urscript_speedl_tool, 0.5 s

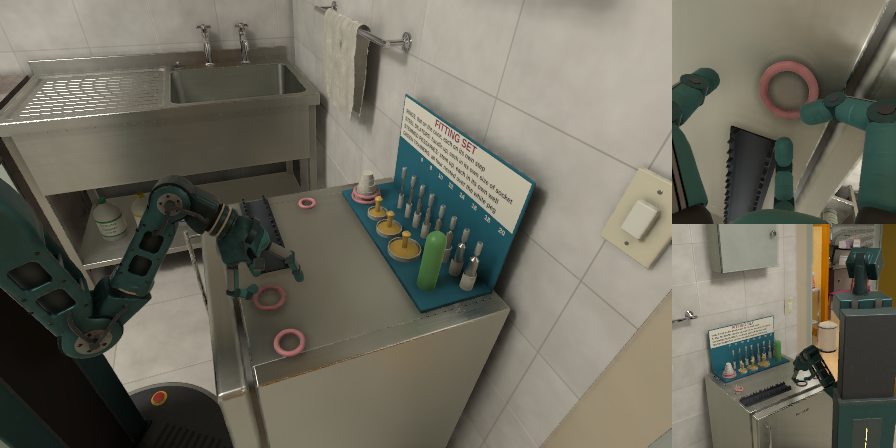R -135 551 518, 25 97 2, -97 25 -4, 67, tips 0 -73 152, 22 12 135, -24 14 136. Base. Camera 588, 1 61 79, 100 -2 0

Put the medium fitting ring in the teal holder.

speedl(in_tool([0.020, 0.017, 0.014, -0.01, 0.00, 0.01]), a=5)
rq_move(140)
set_thumb([0.000, 0.000, 0.000])
set_index([0.000, 0.000, 0.000])
set_middle([0.000, 0.000, 0.000])
set_base([0.000, 0.000, 0.000])
